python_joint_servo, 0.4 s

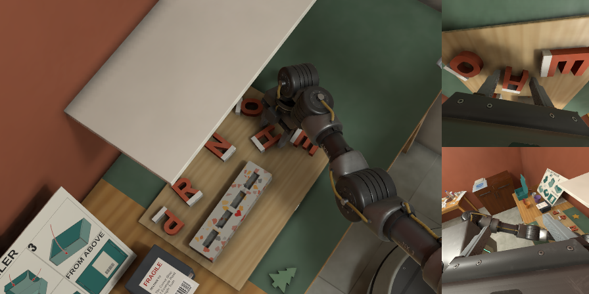R joints 111 28 -39 131 -65 16 -37, 320 7 590, 10 89 -44, 99 -14 -5, 110. L joints 55 -14 -33 38 -2 -97 104, 675 69 31, 10 33 -94, -96 29 1, 62. Torso joints 747. Base. Camera 278 656 1634, 28 -28 -92, -80 -60 -6
right.servo_j([1.934, 0.484, -0.679, 2.280, -1.137, 0.272, -0.649])
right.gripper.move(0.110)
left.servo_j([0.967, -0.243, -0.571, 0.658, -0.027, -1.688, 1.810])
left.gripper.move(0.062)
torso.move(0.747)
base.move(0.000, 0.000, 0.000)

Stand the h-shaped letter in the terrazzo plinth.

left.servo_j([0.968, -0.243, -0.571, 0.647, -0.026, -1.676, 1.808])
left.gripper.move(0.030)
